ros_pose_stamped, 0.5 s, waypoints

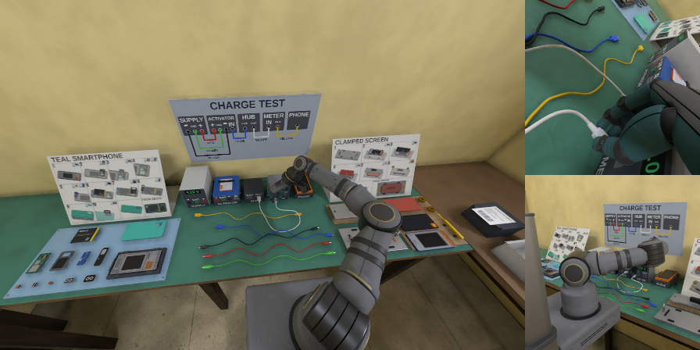R 511 40 50, 0 0 -100, -4 100 0, 7, tips 14 30 104, 20 49 106, 5 48 105. Base. Head -6 44. Camera 22 150 690, 71 -7 -70, -10 -99 0
pose: {position: {x: 0.5110, y: 0.0404, z: 0.0498}, orientation: {x: 0.021, y: -1.000, z: -0.001, w: 0.000}}
gripper: {position: 0.0067}
thumb: {thumb_x: 0.0137, thumb_y: 0.0296, thumb_z: 0.1039}
index: {index_x: 0.0201, index_y: 0.0495, index_z: 0.1062}
middle: {middle_x: 0.0046, middle_y: 0.0482, middle_z: 0.1052}
base: {forward: 0.0000, left: 0.0000, turn_left: 0.000}
head: {pan: -0.101, tilt: 0.769}

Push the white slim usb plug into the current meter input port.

pose: {position: {x: 0.5208, y: 0.0396, z: 0.0513}, orientation: {x: 0.056, y: -0.998, z: -0.001, w: 0.000}}
gripper: {position: 0.0000}
thumb: {thumb_x: 0.0163, thumb_y: 0.0531, thumb_z: 0.0934}
index: {index_x: 0.0182, index_y: 0.0392, index_z: 0.1026}
middle: {middle_x: 0.0047, middle_y: 0.0366, middle_z: 0.0998}
